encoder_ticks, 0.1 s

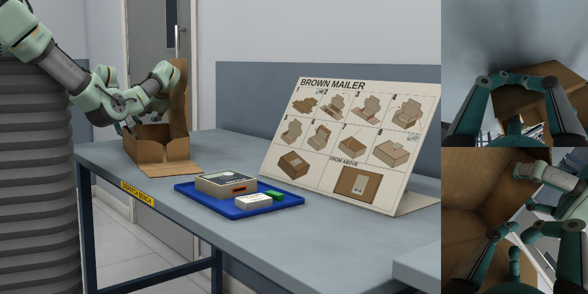R joints 40 -12 -40 73 81 -90 -29, 478 240 910, -4 76 -65, -20 63 75, 9, tips 0 0 147, 17 9 108, -16 9 108. L joints 4 37 -13 126 74 -110 -81, 413 263 837, 37 -19 -91, 81 54 22, 6, tips 0 9 142, 6 1 140, -15 -9 144. Torso joints 424. Base. Camera 188 -1342 1125, 32 93 -20, 95 -32 0
2506,1917,1593,2882,2969,1025,1718,9,0,0,147,17,9,108,-16,9,108,2098,2471,1904,3482,2894,798,1125,6,0,9,142,6,1,140,-15,-9,144,424,0,0,2048

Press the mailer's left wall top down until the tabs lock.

2497,1898,1602,2820,2951,1083,1633,9,0,0,147,16,10,109,-16,9,109,2097,2469,1904,3477,2891,801,1120,5,0,-6,133,-13,7,128,9,5,128,424,0,0,2048
